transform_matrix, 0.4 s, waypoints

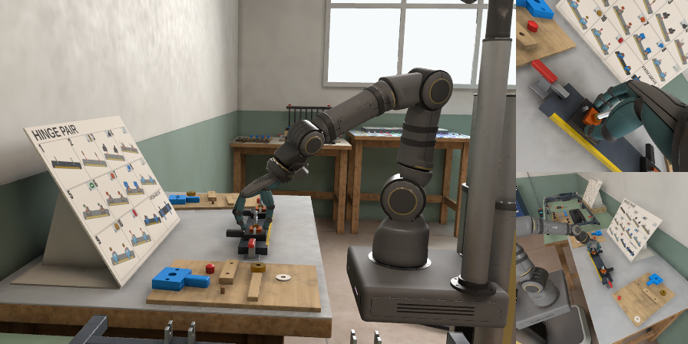R 409 152 45, -1 0 -100, 100 1 -1, 34, tips 13 15 105, 21 62 106, 6 62 105. Base. Camera 336 1143 327, 7 -98 -17, -100 -7 2
matrix: -0.010 1.000 -0.006 0.409 1.000 0.011 0.005 0.152 0.005 -0.006 -1.000 0.045; gripper: 0.034; thumb: 0.013 0.015 0.105; index: 0.021 0.062 0.106; middle: 0.006 0.062 0.105
base: 0.000 0.000 0.000

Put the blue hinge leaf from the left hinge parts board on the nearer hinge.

matrix: -0.010 1.000 -0.006 0.408 1.000 0.011 0.004 0.152 0.005 -0.006 -1.000 0.060; gripper: 0.050; thumb: 0.013 0.005 0.105; index: 0.020 0.073 0.106; middle: 0.006 0.073 0.105
